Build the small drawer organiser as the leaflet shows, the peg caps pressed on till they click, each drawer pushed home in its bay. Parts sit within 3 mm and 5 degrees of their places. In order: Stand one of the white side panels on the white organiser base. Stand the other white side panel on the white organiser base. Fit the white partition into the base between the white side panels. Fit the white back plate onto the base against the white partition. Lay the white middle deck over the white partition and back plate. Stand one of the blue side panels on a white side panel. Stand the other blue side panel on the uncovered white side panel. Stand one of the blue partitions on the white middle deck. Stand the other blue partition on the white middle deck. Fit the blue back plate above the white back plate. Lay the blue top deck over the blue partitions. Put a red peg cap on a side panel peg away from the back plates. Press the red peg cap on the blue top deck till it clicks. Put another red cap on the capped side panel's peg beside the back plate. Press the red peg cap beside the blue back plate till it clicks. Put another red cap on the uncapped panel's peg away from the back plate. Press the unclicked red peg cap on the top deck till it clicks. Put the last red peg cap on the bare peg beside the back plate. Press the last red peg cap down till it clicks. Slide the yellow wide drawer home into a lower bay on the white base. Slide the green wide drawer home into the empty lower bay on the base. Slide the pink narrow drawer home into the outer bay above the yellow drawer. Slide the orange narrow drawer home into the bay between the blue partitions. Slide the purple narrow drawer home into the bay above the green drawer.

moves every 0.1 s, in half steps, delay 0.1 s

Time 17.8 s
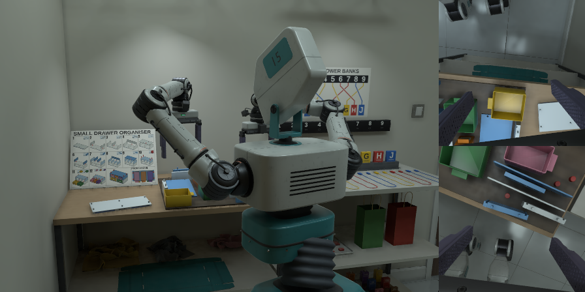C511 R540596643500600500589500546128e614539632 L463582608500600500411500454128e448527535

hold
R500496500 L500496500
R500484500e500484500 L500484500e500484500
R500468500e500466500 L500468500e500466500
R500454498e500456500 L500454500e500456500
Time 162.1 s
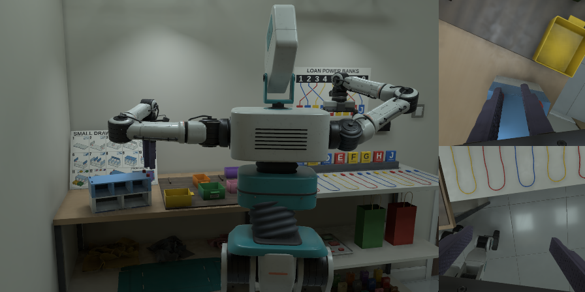C511 R632575668500600500600500494128e676526610 L429604652500600501571501430031e414552580

L601516526498496500500
L603518525
L603518525500498498500
L603516525500496498500
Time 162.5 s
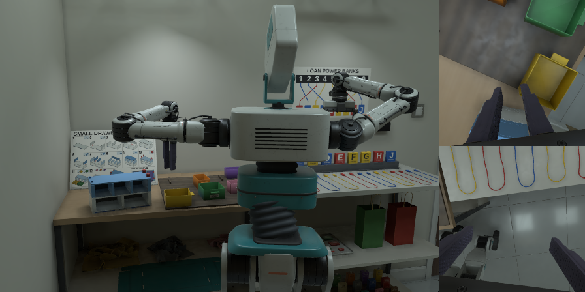C511 R632575668500600500600500494128e676526610 L449608657499600500572500431031e414553590

L603516525
L603516525500496498500
L603518525e530510588
L601518524500496500500
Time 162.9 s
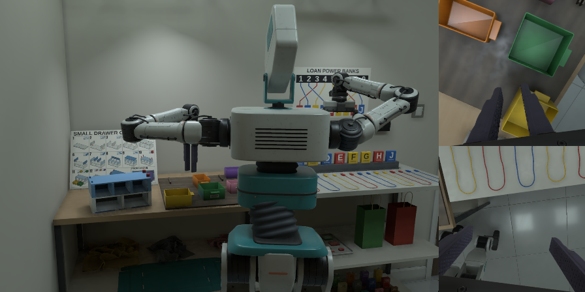C511 R632575668500600500600500494128e676526610 L474612663500600499574500433031e420556613

L601516526
L603516525502498498500
L603516525502496498500
L601516524
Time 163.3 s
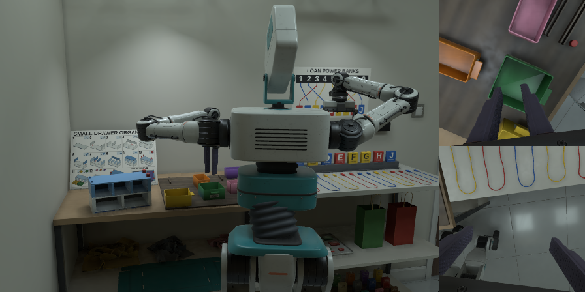C511 R632575668500600500600500494128e676526610 L494615667499600500576500435031e428559628

L603518525500498498500
L603518525500496498500e579504568
L601516524
L601514526
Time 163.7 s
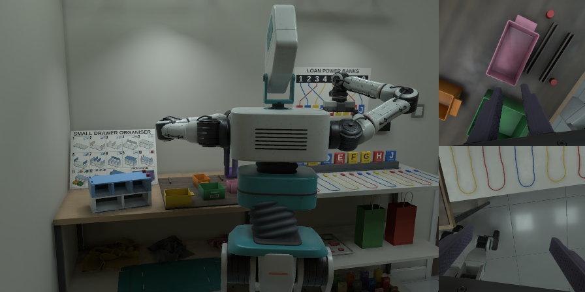C511 R632575668500600500600500494128e676526610 L519619673499600500578500437031e449561648

L603516525500498498500
L603518525500496498500
L601518524502496498500
L593520522502496500500
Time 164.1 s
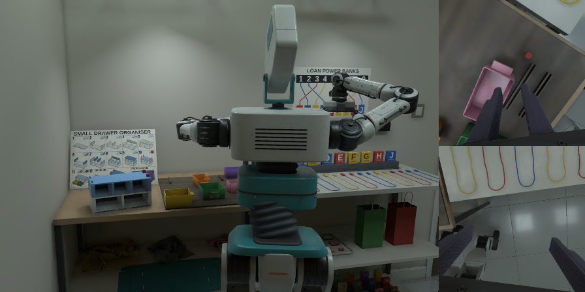C511 R632575668500600500600500494128e676526610 L542623678500600499579500439031e470563657

L566522516
L537524510
L513516505
hold
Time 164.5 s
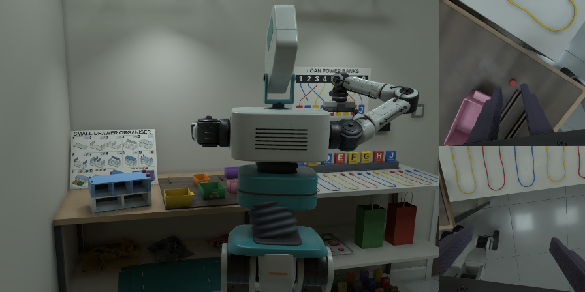C511 R632575668500600500600500494128e676526610 L552627681499600500580500440031e480565659

L500500500500500498500
hold
L500502500
L500512500
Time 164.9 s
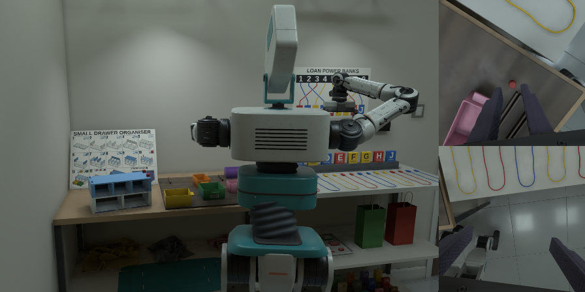C511 R632575668500600500600500494128e676526610 L552627681500600500580500440031e480565659

L500522498
L500532498
L500538500
L500538500
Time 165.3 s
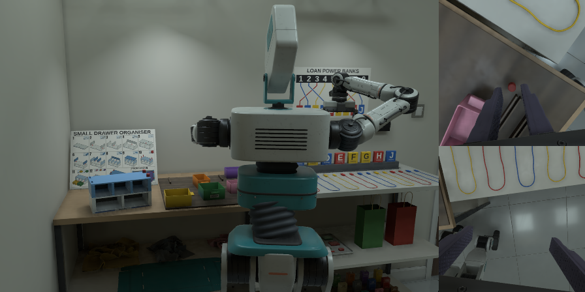C511 R632575668500600500600500494128e676526610 L552633680500600500580500440031e480567659

L500532500
L500520500
L500512500
hold
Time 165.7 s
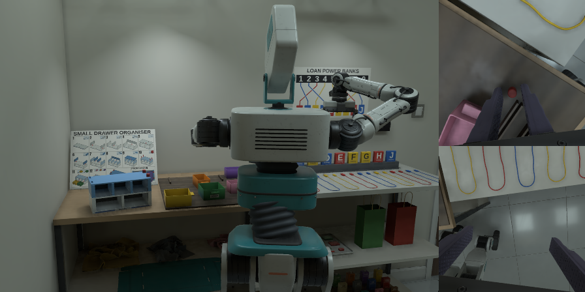C511 R632575668500600500600500494128e676526610 L552639681500600500580500440031e480571658

hold
L500500500500500500469
hold
hold
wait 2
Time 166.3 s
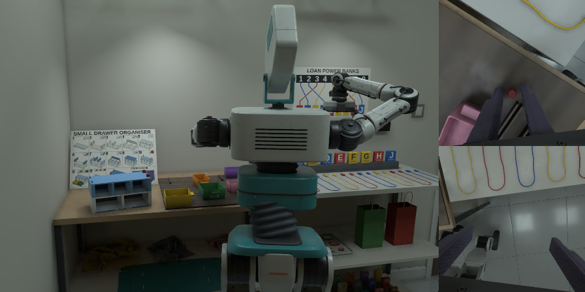C511 R632575668500600500600500494128e676526610 L552639681500600500580500440018e480571658

hold
L500496500
L500482500
L497464497
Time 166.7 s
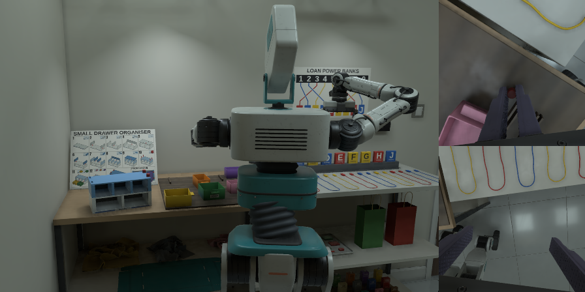C511 R632575668500600500600500494128e676526610 L552638680500600500580500440013e480570658

L481442492500494500500
L463428484500488500500
L441432471500480500500
L420444462498474500500
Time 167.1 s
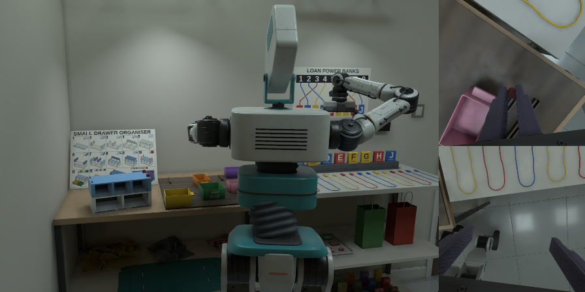C511 R632575668500600500600500494128e676526610 L546625678501600501583500445013e471564657

L409458458498470500500
L405468455498470502500
L404474452498470502500
L404478452498468502500
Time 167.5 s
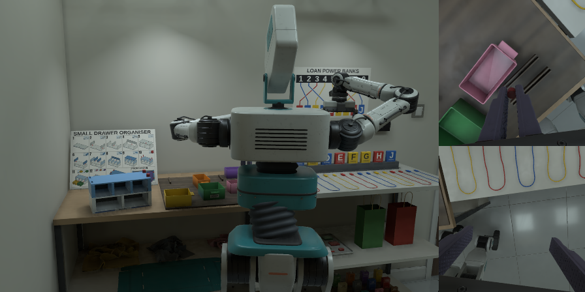C511 R632575668500600500600500494128e676526610 L527616669501600501593499464013e451561649

L402484454498468502500
L402486454498468502500
L402488454498468502500
L402488454498468502500
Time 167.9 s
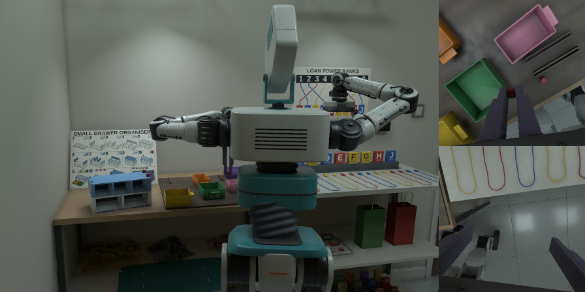C511 R632575668500600500600500494128e676526610 L505612659501600501599499488013e432559633

L400488453498468502500
L399488455498468502500
L401488458498468502500
L401488458500468500500
